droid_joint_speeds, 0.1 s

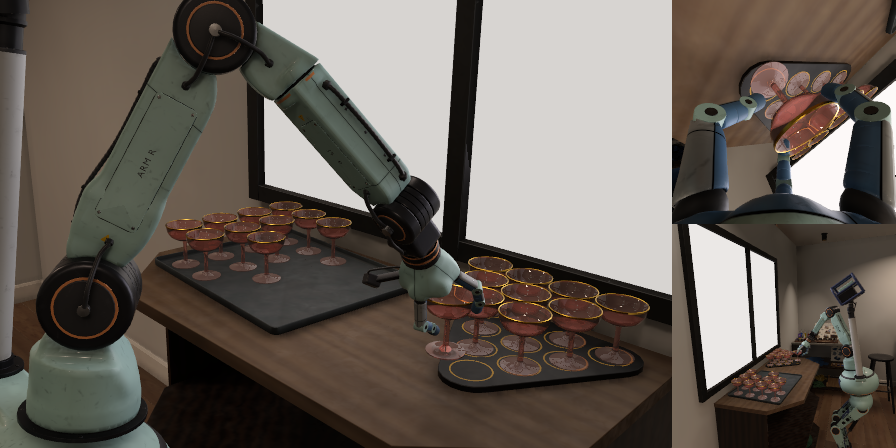R joints 34 14 118 66 31 -99, 470 -200 132, 56 12 -82, 81 15 57, 79, tips 0 -32 147, 47 27 148, -48 27 148. Torso joints 254. Base. Camera -383 -818 581, 67 69 -28, 72 -70 2

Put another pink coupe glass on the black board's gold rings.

[0.05, 0.23, -0.27, -0.12, 0.00, 0.17, 0.55, 0.000, 0.000, 0.000, 0.000, 0.000, 0.000, 0.000, 0.000, 0.000, 0.000, 0.000, 0.000, 0.00]
